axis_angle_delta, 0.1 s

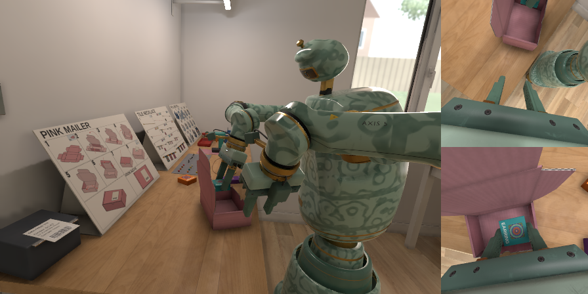R 448 127 86, 29 14 -94, 41 -91 -1, 48. L 347 358 131, 17 -38 -91, -91 -41 0, 40. Base. Camera 390 821 377, 9 -97 -24, -99 -11 5

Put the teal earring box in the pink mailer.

right position: 0.7 0.2 -1.0; rotation: -0.03 0.06 -1.00 0.5; gripper: 4.1
left position: 0.0 0.0 0.0
base: 0.0 0.0 0.0
